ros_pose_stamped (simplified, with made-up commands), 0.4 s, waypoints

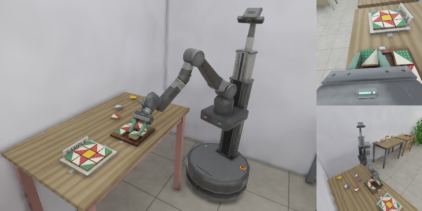R 843 -53 56, 78 26 -57, 31 -95 0, 49. Base. Camera 1351 738 666, -59 -69 -43, -76 65 1
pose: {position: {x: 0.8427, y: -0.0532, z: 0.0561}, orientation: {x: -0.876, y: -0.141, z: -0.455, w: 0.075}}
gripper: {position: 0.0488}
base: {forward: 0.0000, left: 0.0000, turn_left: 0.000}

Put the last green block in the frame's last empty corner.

pose: {position: {x: 0.8416, y: -0.0536, z: 0.0566}, orientation: {x: -0.876, y: -0.140, z: -0.455, w: 0.074}}
gripper: {position: 0.0389}
base: {forward: 0.0000, left: -0.0002, turn_left: 0.000}
